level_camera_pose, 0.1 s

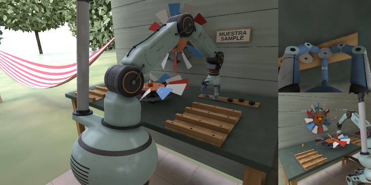R 436 389 1009, 0 100 0, 3 0 100, 34, tips 0 -24 132, 22 13 132, -22 13 132. Base. Camera 390, -2 31 95, 100 6 0
R609597502500600500503500600034t500500500i500500500m500500500 B500500500

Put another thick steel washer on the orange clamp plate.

R609598502500600500503500600018t500504498i493496496m506496496
